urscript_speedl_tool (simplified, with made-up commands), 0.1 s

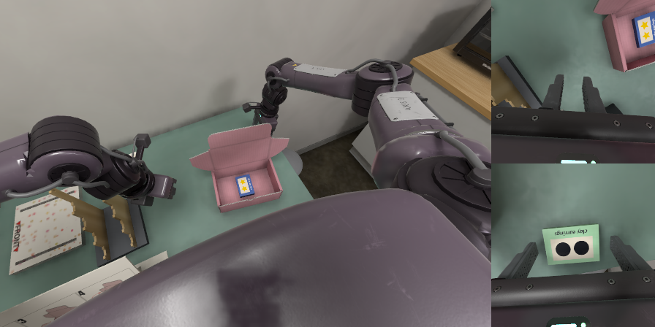R 58 665 521, -20 98 -6, -30 0 95, 104. L -214 497 200, 4 97 26, 99 0 -16, 26. Base. Head -26 60. Camera 1513, 0 87 49, 100 0 0

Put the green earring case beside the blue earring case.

right: speedl(in_tool([0.000, -0.003, 0.022, 0.00, 0.00, 0.00]), a=5)
right: rq_move(15)
left: speedl(in_tool([0.000, 0.000, 0.000, 0.00, 0.00, 0.00]), a=5)
left: rq_move(194)
set_base([0.000, 0.000, 0.00])
set_head([0.00, 0.00])
